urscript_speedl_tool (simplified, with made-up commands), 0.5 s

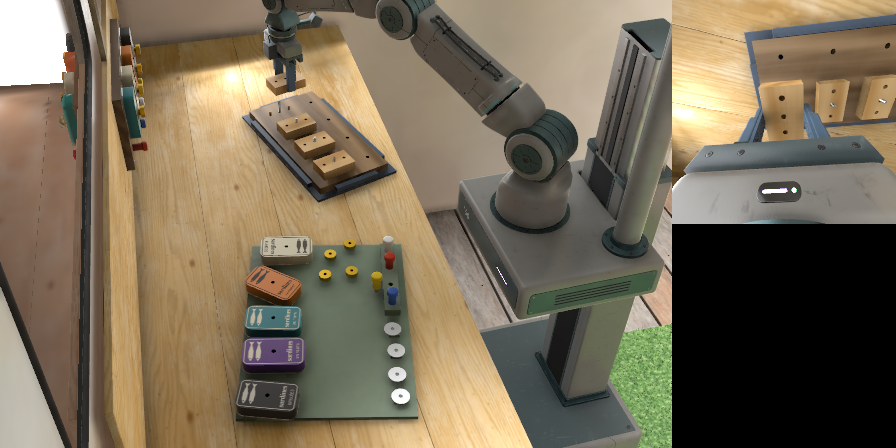R -134 1064 1737, 0 100 0, 50 0 -86, 51. Base. Camera 1174, -1 66 75, 100 1 0

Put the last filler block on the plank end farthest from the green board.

speedl(in_tool([-0.040, 0.002, 0.046, 0.00, 0.00, -0.02]), a=5)
rq_move(144)
set_base([0.000, 0.000, 0.000])
